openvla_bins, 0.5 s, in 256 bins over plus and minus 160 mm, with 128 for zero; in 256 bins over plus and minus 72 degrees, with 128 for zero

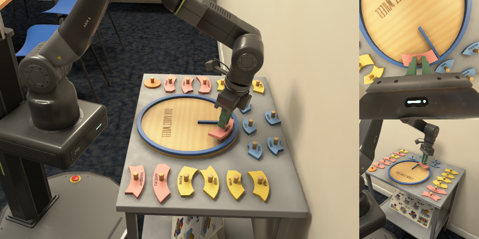R 124 6 1060, -18 73 66, 54 -49 69, 12. Camera 681, 2 -81 -59

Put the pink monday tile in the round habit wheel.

128 131 130 128 128 128 18
